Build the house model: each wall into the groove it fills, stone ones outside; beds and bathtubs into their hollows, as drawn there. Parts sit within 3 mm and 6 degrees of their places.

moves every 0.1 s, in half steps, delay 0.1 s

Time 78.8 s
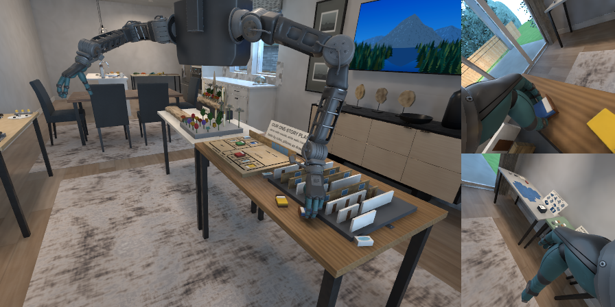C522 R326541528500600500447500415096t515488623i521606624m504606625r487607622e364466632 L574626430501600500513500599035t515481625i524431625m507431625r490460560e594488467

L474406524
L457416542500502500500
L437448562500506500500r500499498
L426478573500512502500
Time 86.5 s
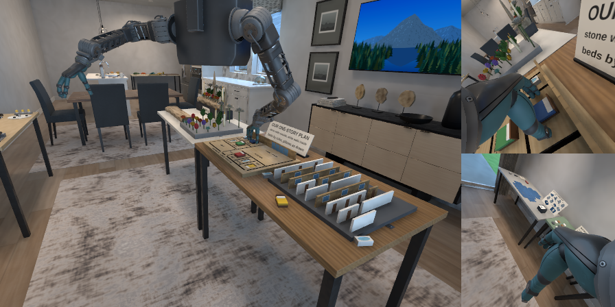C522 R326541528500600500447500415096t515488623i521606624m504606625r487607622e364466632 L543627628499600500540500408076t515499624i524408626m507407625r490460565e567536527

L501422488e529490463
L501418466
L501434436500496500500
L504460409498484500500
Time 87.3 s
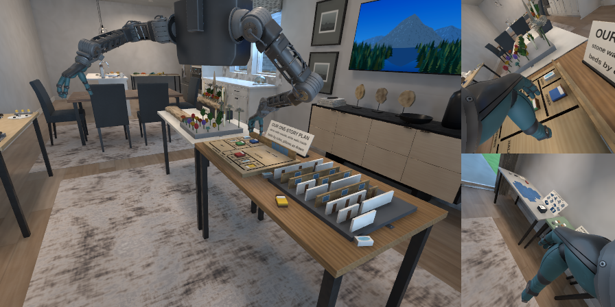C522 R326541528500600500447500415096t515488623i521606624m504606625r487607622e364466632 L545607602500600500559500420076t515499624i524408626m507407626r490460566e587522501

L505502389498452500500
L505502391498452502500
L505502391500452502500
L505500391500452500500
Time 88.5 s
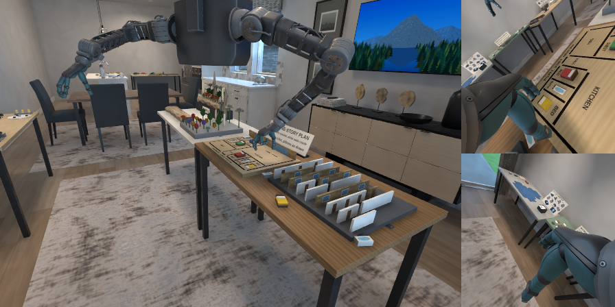C522 R326541528500600500447500415096t515488623i521606624m504606625r487607622e364466632 L548607533501600501599499512076t515499624i524408626m507407626r490460566e596493474

L504530403500478500500
L504552423
L504570455500496500500
L500568482
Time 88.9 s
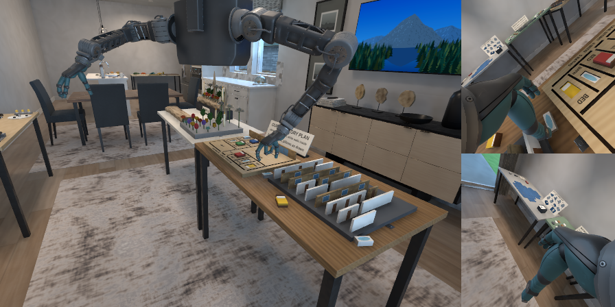C522 R326541528500600500447500415096t515488623i521606624m504606625r487607622e364466632 L550615514501600501597499526076t515499624i524408626m507407626r490460566e595494472

L499546494
L500522498
hold
hold
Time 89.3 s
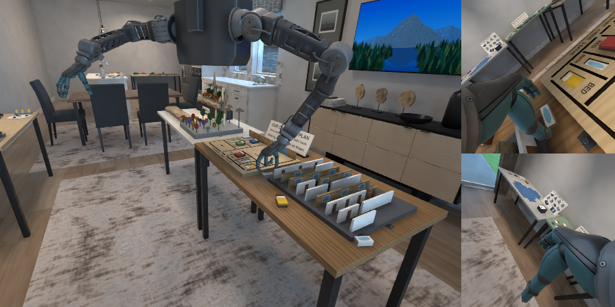C522 R326541528500600500447500415096t515488623i521606624m504606625r487607622e364466632 L549624513501600501597499526076t515499624i524408626m507407626r490460566e594499474

hold
hold
hold
L504520502498500500500t500493501i500504500m500505500e492520501
L506540501
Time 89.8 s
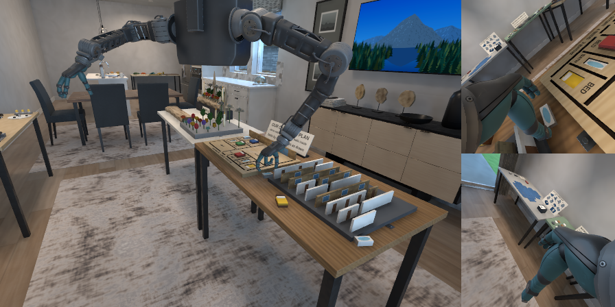C522 R326541528500600500447500415096t515488623i521606624m504606625r487607622e364466632 L550624513501600501597499526076t515499624i524408626m507407626r490460566e594499474

L500542500t500494500m500505500
L500532500i500504500m500505500
L502518500t500498500i500504500m500505500
Lt500496500i500504500m500505500
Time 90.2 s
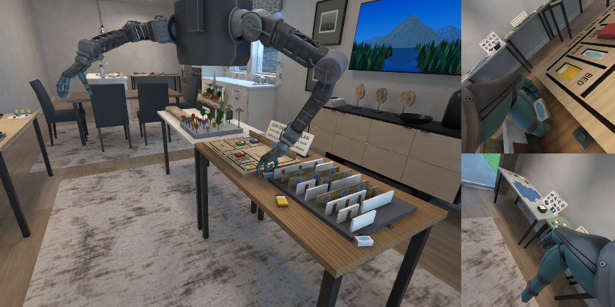C522 R326541528500600500447500415096t515488623i521606624m504606625r487607622e364466632 L550632513501600500597499526062t515491624i524414626m507415626r490460566e591506476

L500500500t500496500i500504500m500505500
Lt500496500i500504500m500505500
Lt500496500i500504500m500505500
Lt500496500i500505500m500506500
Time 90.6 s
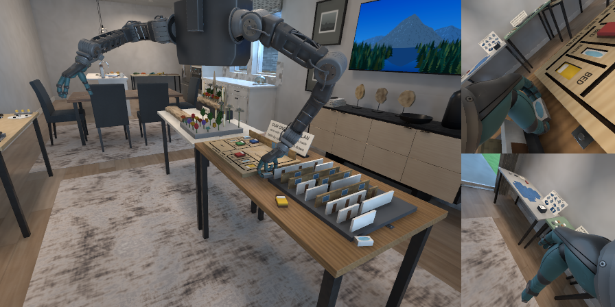C522 R326541528500600500447500415096t515488623i521606624m504606625r487607622e364466632 L550632513501600500597499526054t515487625i524418626m507420626r490460566e591506476

Lt500496500i500505500m500506500
Lt500501500i500505500m500501500
Li500506500
Li500506500
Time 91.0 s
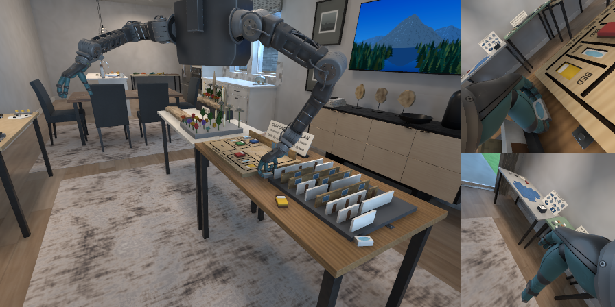C522 R326541528500600500447500415096t515488623i521606624m504606625r487607622e364466632 L550632513501600500597499526049t515487625i524423626m507423626r490460566e591506476

Lt500494499i500502499m500503499
Lt501487499i499502499m499506499r500500498
Lt501482498i499505499m499508498r500500497
Lt501484498i499507499
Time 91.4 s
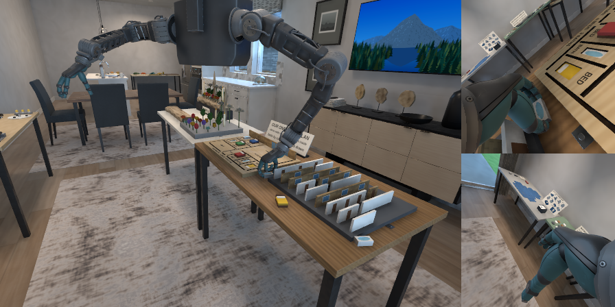C522 R326541528500600500447500415096t515488623i521606624m504606625r487607622e364466632 L550632513501600500597499526046t515485624i524424625m506424625r490460565e591506476

L500498500i499508499m500509498r500500497
L500482500r500500497
L500462500
L496434500r500500497
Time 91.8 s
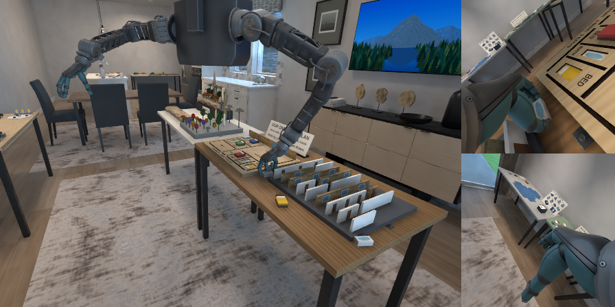C522 R326541528500600500447500415096t515488623i521606624m504606625r487607622e364466632 L550628513501600500597499526045t516485624i523425625m506425625r490460561e592503475

L486412503
L469404511
L450414520t500485498r500499498
L424444530500494502500
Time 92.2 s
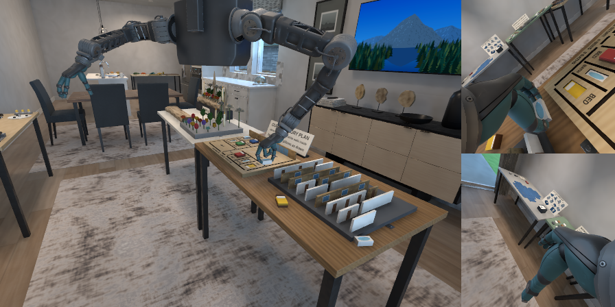C522 R327541528500600500447500415096t515488623i521606624m504606625r487607622e364466632 L544610515501600500597499526045t515485624i523425625m506425625r490459558e595491471

L409474540500488502500
L411492562500486500500r500499498
L428500578500486500500
L460502596500486500500
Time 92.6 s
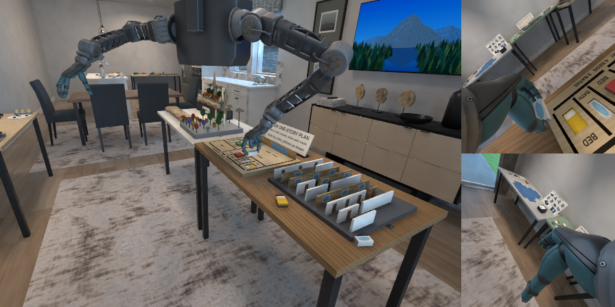C522 R326541528500600500447500415096t515488623i521606624m504606625r487607622e364466632 L526607527501600500594499535045t515485624i523425625m506425625r490458556e594503478

L485506606502486500500
L503524602502488500500
L508548590500492500500e478560568
L507570562500496500500e470556553
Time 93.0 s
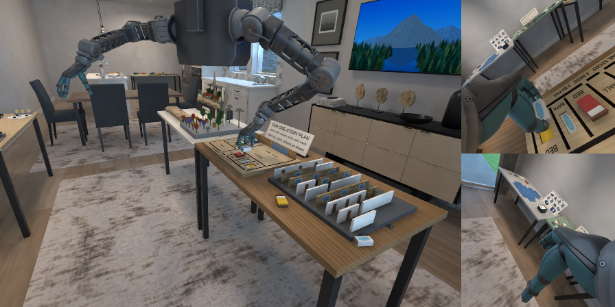C522 R326541528500600500447500415096t515488623i521606624m504606625r487607622e364466632 L525610546500600501591499542045t515485624i523425625m506425625r490458556e592513489

L503578534e469548537
L503562512
L502536504
L502514500
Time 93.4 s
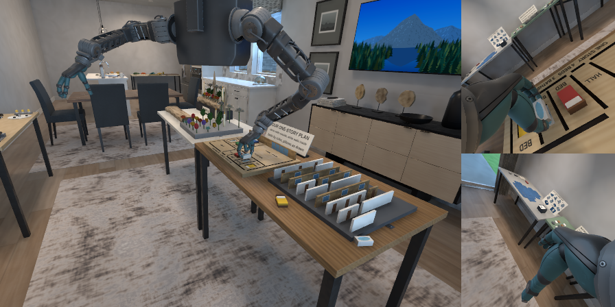C522 R326541528500600500447500415096t515488623i521606624m504606625r487607622e364466632 L525624553500600500590500543045t515485624i523425625m506425625r490458556e586523499

L500504498
hold
hold
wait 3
L500504500
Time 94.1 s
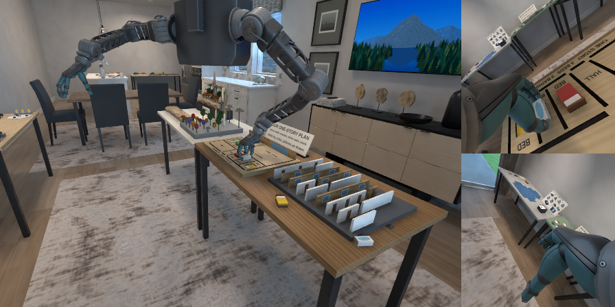C522 R326541528500600500447500415096t515488623i521606624m504606625r487607622e364466632 L525625552500600500590499543045t515485624i523425625m506425625r490458556e585523498

L502508498498502500500
L500512498
L500514500
L500512500
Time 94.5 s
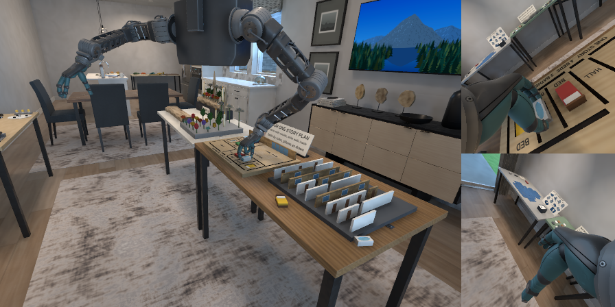C522 R326541528500600500447500415096t515488623i521606624m504606625r487607622e364466632 L525627552500600500591500542045t515485624i523425625m506425625r490458556e585524499

L500510500
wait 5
Lt500492499i500504499m500504499
Lt500499500i500501500m500501500
Lt500502500i500498500m500498500
Lt500504500i500495500m500496500
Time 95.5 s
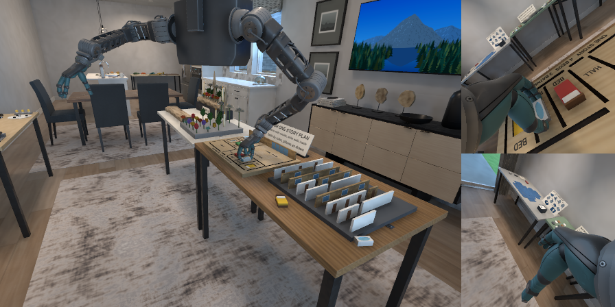C522 R326541528500600500447500415096t515488623i521606624m504606625r487607622e364466632 L525628552500600500591500542047t515486624i523424625m506425625r490458556e584525499

L500500500t500510500i500488500m500488500r500501503
Lt500514500i500484500m500483500r500501505
Lt500509500i500488500m500487500r500501506
Lr500501506
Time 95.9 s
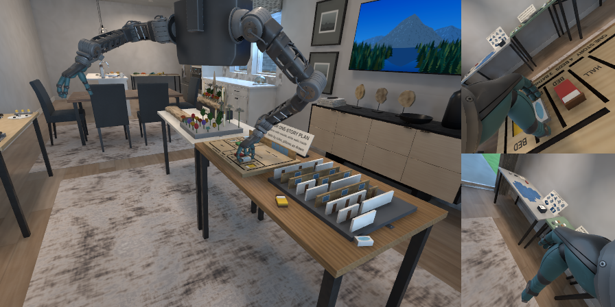C522 R326541528500600500447500415096t515488623i521606624m504606625r487607622e364466632 L525628552500600500591500542072t515498625i523410626m506410626r490459559e584525499

Li500499500m500499500r500501505
hold
Lr500500502
hold
L500488500r500500501
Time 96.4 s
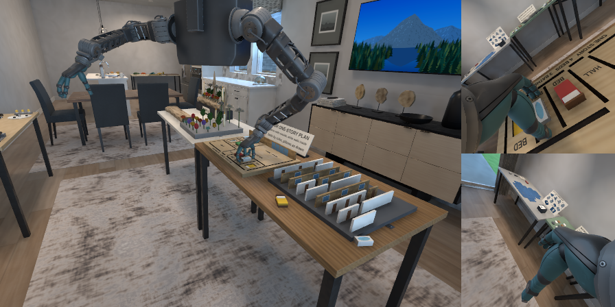C522 R326541528500600500447500415096t515488623i521606624m504606625r487607622e364466632 L525628552500600500591500542077t515499625i524407626m506407626r490460565e584525499

L500468500
L499442494
L499418486
L495414462500498500500
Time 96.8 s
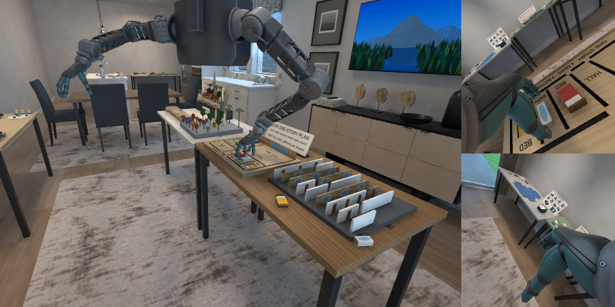C522 R326541528500600500447500415096t515488623i521606624m504606625r487607622e364466632 L525619552500600500591500542077t515499625i524407626m506407626r490460566e589519496

L488432433500496502500
L482460405498490502500
L481484391498482500500
L481496389500470500500
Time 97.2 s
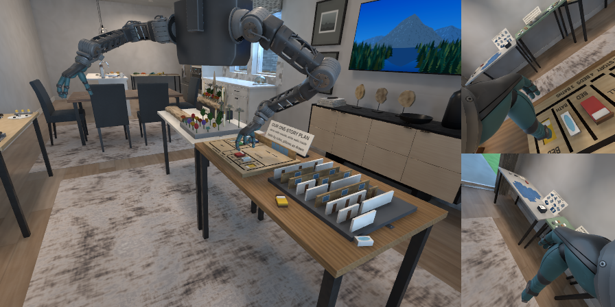C522 R327541528500600500447500415096t515488623i521606624m504606625r487607622e364466632 L523607539500600500589500545077t515499625i524407626m506407626r490460566e592511488

L481500389500460502500e497484464
L481500389500454502500
L479500389500450500500
L481500389500448500500
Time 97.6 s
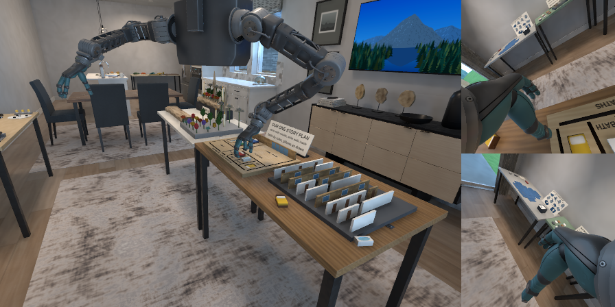C522 R326541528500600500447500415096t515488623i521606624m504606625r487607622e364466632 L519607513500600500571500571077t515499625i524407626m506407626r490460566e592506479

L481500389498448500500
L485498389498448500500
L489498389500448500500
L497500388500448500500
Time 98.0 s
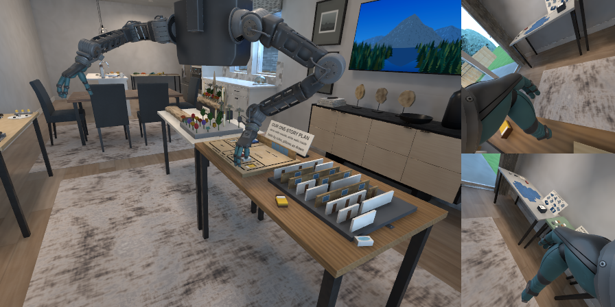C522 R326541528500600500447500415096t515488623i521606624m504606625r487607622e364466632 L515607489500600500538500592077t515499625i524407626m506407626r490460566e591506475

L504500387500448500500
L515500388500448498500e490494475
L523500390500448498500e490490473
L533500393498448500500
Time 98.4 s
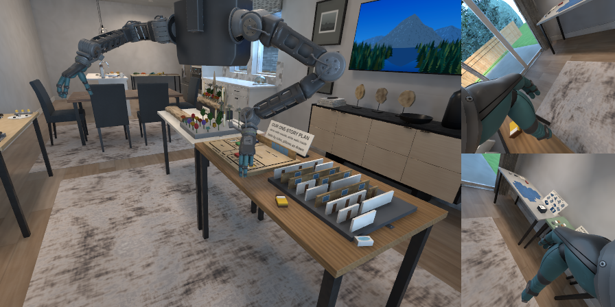C522 R326541528500600500447500415096t515488623i521606624m504606625r487607622e364466632 L517607465500600500500500600077t515499625i524407626m506407626r490460566e589505470

L544500398498448500500
L556500403500448500500
L564500408500448500500
L573500416500448500500
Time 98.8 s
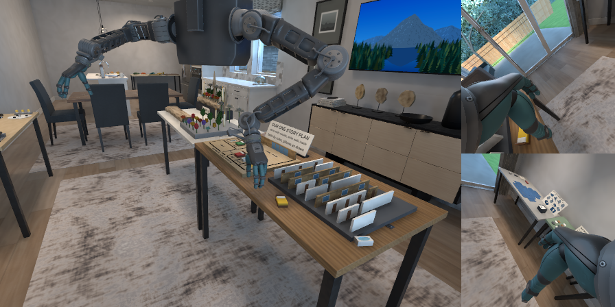C522 R326541528500600500447500415096t515488623i521606624m504606625r487607622e364466632 L525607446500600500467500594077t515499625i524407626m506407626r490460566e588502467

L580500423500448498500
L586500428500448498500
L591500436500450500500
L598500444500450500500
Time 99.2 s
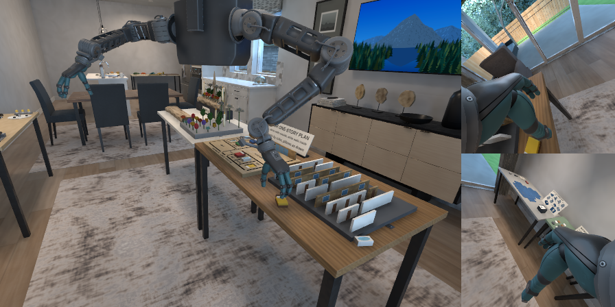C522 R326541528500600500447500415096t515488623i521606624m504606625r487607622e364466632 L545607427500600500430500571077t515499625i524407626m506407626r490460566e590495464

L600500449500448500500
L602500451500448498500
L602500451500448498500
L602500453500448500500
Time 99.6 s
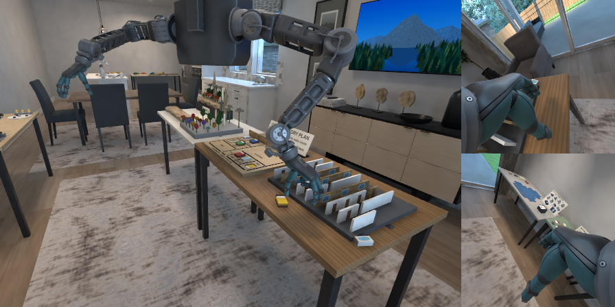C522 R326541528500600500447500415096t515488623i521606624m504606625r487607622e364466632 L564607418500600499410500544077t515499625i524407626m506407626r490460566e590491463

L602500453500450500500
L604500453500456498500
L602502453502464500500
L601510455500474500500e490522495
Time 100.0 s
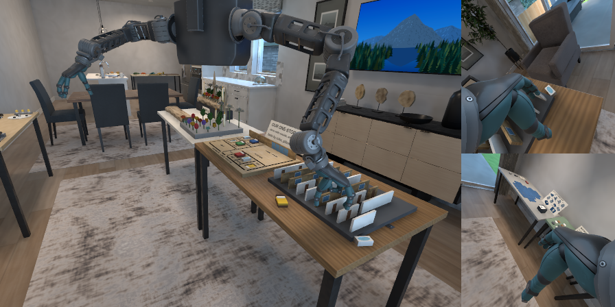C522 R326541528500600500447500415096t515488623i521606624m504606625r487607622e364466632 L586607408500600499400500509077t515499625i524407626m506407626r490460566e590490462

L597524456500484498500
L577548465500492498500
L550574480
L525574492
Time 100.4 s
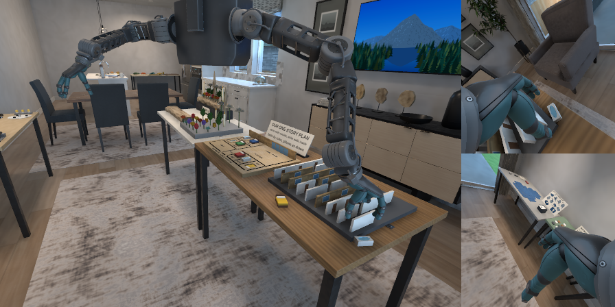C522 R327541528500600500447500415096t515488623i521606624m504606625r487607622e364466632 L607614398500600500400500495077t515499625i524407626m506407626r490460566e584504462

L506552499
L502524500
hold
L500502500
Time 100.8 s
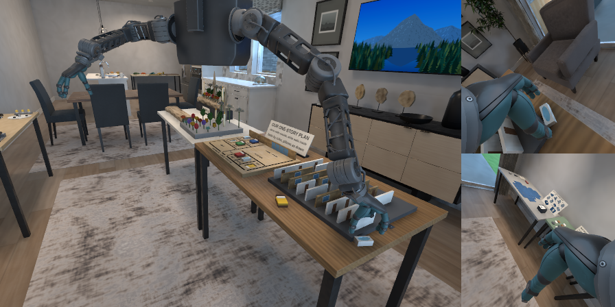C522 R326541528500600500447500415096t515488623i521606624m504606625r487607622e364466632 L608623398500600500400500496077t515499625i524407626m506407626r490460566e579511462

hold
hold
hold
L504520502t500496500i500504500m500505500
L506540501
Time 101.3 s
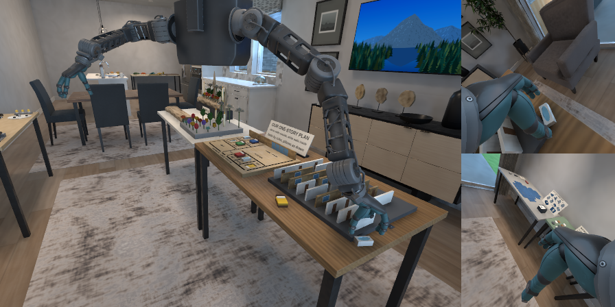C522 R326541528500600500447500415096t515488623i521606624m504606625r487607622e364466632 L609624398501600500400501496077t515499625i524408626m506407626r490460566e578513462

L500546504500498502500t500496500i500504500m500505500
L498536502t500496500i500504500m500505500
L500518500t500496500i500504500m500505500
L500506500t500496500i500504500m500505500
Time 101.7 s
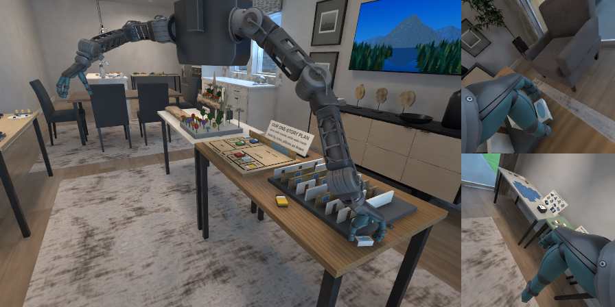C522 R326541528500600500447500415096t515488623i521606624m504606625r487607622e364466632 L609631398500600500400500495067t515495625i523412626m506413626r490460566e571519461

Lt500496500i500504500m500505500
Lt500496500i500505500m500505500
Lt500496500m500506500
Lt500496500i500505500m500506500
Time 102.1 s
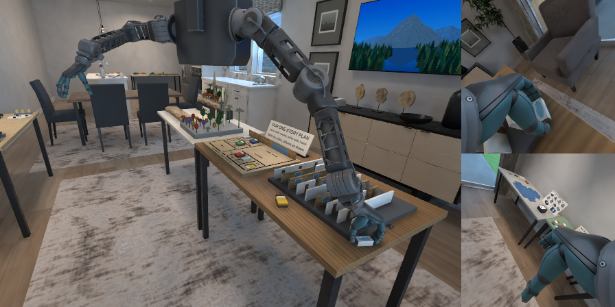C522 R326541528500600500447500415096t515488623i521606624m504606625r487607622e364466632 L609632398500600500400500495056t515490625i523418626m506420626r490460566e569520461

Lt499496500i500505500m500506500
Lt499496500i500505500m500506500
Lt499500500i500505500m500501500
Li500505500m500500499
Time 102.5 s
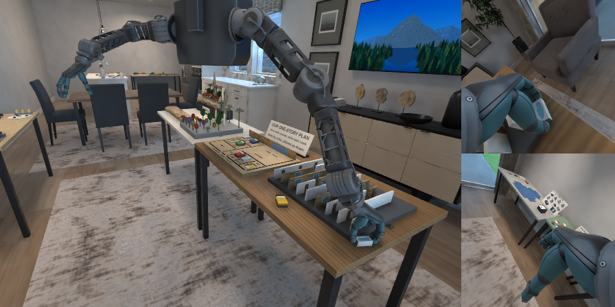C522 R326541528500600500447500415096t515488623i521606624m504606625r487607622e364466632 L609632398500600500400500495048t515488625i523424626m506425626r490460566e570520461

Li500505500
Lt500494500i500502500m500505499
Lt500487499i500504499m500507499r500500497
Lt501482498i499506499m500509498
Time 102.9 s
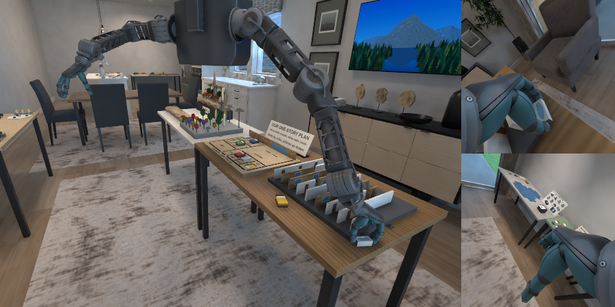C522 R326541528500600500447500415096t515488623i521606624m504606625r487607622e364466632 L609632398500600500400500495048t515489625i524426626m506426625r490460566e570520461

L500498500r500500497
L500486500i499508499m500509498r500500497
L500470498r500500497
L502448498t500484498r500500497
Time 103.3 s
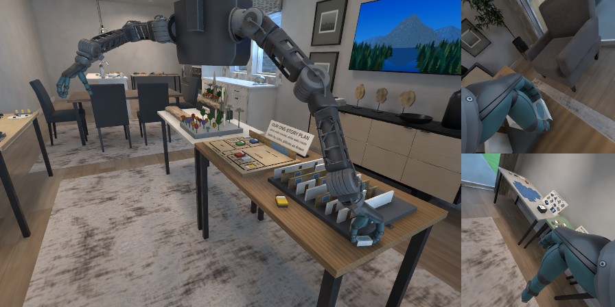C522 R326541528500600500447500415096t515488623i521606624m504606625r487607622e364466632 L609631398500600500400500495045t516487625i523426626m506427625r490460562e571519461

L500428498
L500412500500502500500r500499497
L498406500e556400493
L498404500
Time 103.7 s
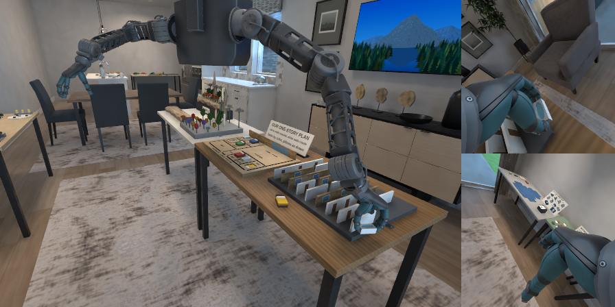C522 R326541528500600500447500415096t515488623i521606624m504606625r487607622e364466632 L609615398501600499400501496045t515487625i524427626m507427626r490459558e586500462

L498404500r500499498
L498414500
L498430500
L498460500r500499499
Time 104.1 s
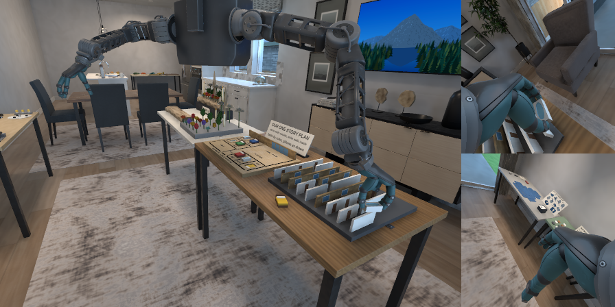C522 R327541528500600500447500415096t515488623i521606624m504606625r487607622e364466632 L609596398501600499400501495045t515487625i524427626m507427626r490458556e591480460

L500486500
hold
hold
hold
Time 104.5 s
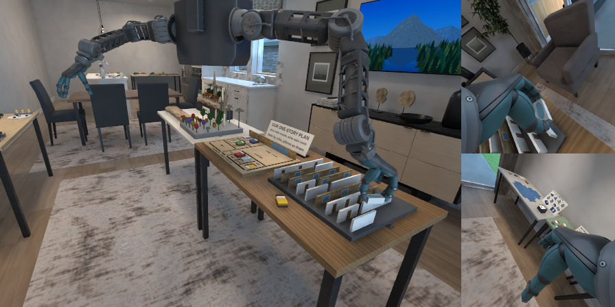C522 R326541528500600500447500415096t515488623i521606624m504606625r487607622e364466632 L609592398500600500400500495045t515487625i524427626m507427626r490457555e591478459

hold
B498501505
B491505518
B481511536
B472517552
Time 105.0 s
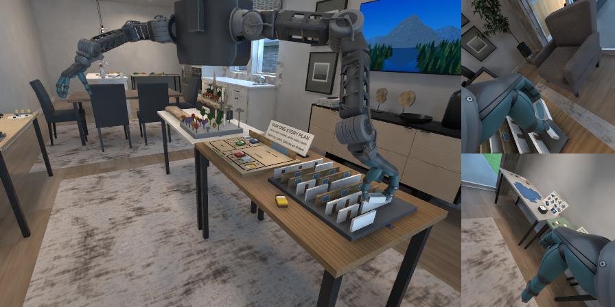C522 R329541524500600500449500414096t515488623i521606624m504606625r487607622e364466628 L616593404500600500400500492045t515487625i524427626m507427626r490457555e599478467

B468522561
B468524564
B472523559
B478520548
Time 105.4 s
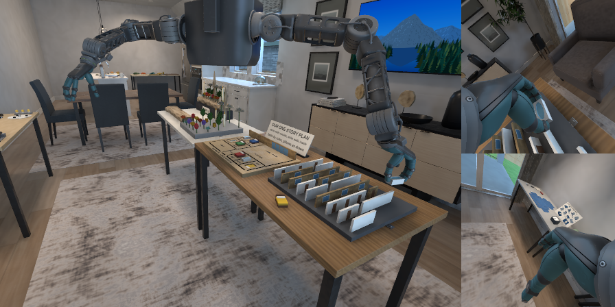C522 R348541508500600500463500407096t515488623i521606624m504606625r487607622e365466617 L650592433500600500403500477045t515487625i524427626m507427626r490457555e620478490

B486513531
B495505513
hold
hold
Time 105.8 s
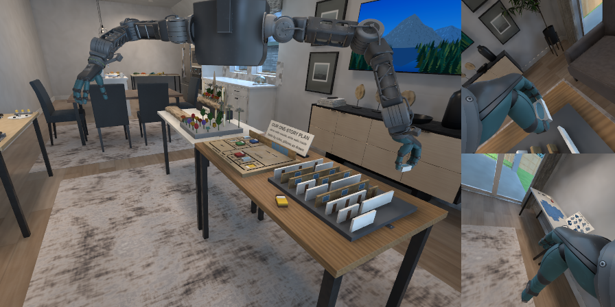C522 R362541498500600501473501404096t515488623i521606624m504606625r487607622e368466608 L670592454500600500406500467045t515487625i524427626m507427626r490457555e635478507

hold
hold
hold
hold
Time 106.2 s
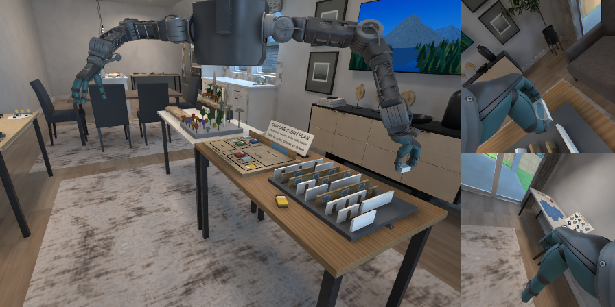C522 R361541497500600500473500404096t515488623i521606624m504606625r487607622e368466608 L668592453500600500406500467045t515487625i524427626m507427626r490457555e634478506

L467502509500502500500
L431502516500504500500
L406504522500508500500
L398504525500512500500
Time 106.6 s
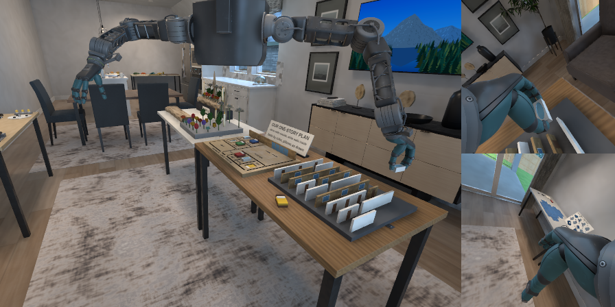C522 R361541497500600500473500404096t515488623i521606624m504606625r487607622e368466608 L662593454500600500405500468045t515487625i524427626m507427626r490457555e634476506

L392506527500518500500
L392506529500524500500
L392506531500532500500
L394504531500536500500
